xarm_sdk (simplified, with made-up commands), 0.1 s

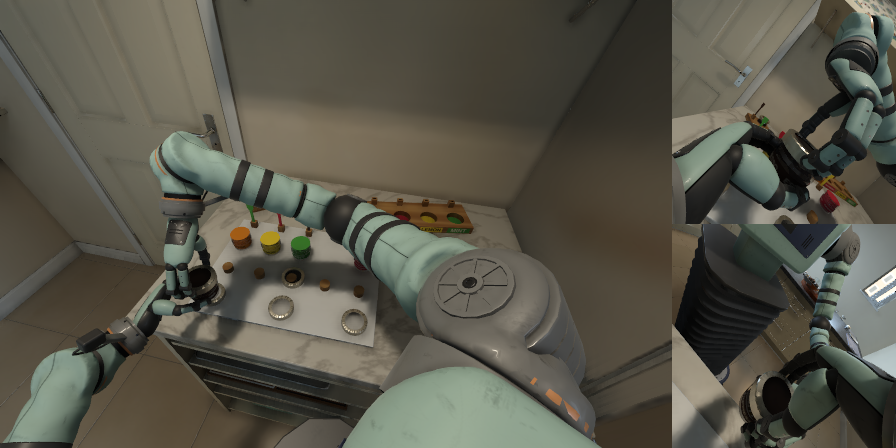R 438 -119 185, 0 0 -100, -59 80 0, 51, tips 12 5 104, 18 69 105, 4 69 106. L 439 -122 148, -50 -86 -3, -86 50 0, 43, tips 13 -12 104, 18 -68 105, 4 -67 105. Base. Head -48 41. Camera 75 -63 588, 47 -56 -68, -74 -67 4
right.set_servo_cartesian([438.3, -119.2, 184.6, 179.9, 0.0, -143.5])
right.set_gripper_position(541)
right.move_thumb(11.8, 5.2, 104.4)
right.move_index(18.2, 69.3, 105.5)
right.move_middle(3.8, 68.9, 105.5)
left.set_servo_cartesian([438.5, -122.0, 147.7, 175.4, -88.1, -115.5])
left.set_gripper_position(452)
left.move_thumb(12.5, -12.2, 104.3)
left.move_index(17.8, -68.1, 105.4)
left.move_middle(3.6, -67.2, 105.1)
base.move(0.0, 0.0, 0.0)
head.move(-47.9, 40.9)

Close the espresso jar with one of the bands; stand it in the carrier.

right.set_servo_cartesian([438.7, -120.3, 184.1, 179.9, -0.1, -166.0])
right.set_gripper_position(384)
right.move_thumb(13.6, 28.0, 101.5)
right.move_index(17.2, 53.6, 103.4)
right.move_middle(3.4, 62.1, 104.2)
left.set_servo_cartesian([438.1, -122.4, 147.8, 174.9, -88.0, -115.0])
left.set_gripper_position(298)
left.move_thumb(13.8, -33.5, 99.5)
left.move_index(16.8, -52.4, 102.5)
left.move_middle(3.6, -58.6, 103.2)
base.move(0.0, -0.1, 0.0)
